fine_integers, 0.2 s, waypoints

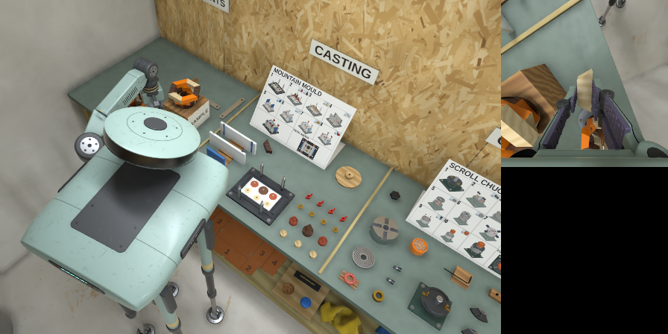R 498 326 154, 0 0 -100, -77 63 0, 23. Base. Camera -350 -478 1318, 55 23 -81, 44 -90 5
49782,32598,15376,13420,-28396,66,2260,0,0,0

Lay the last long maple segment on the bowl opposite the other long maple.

50790,34607,16976,17726,-25990,-49,1260,3,15,0
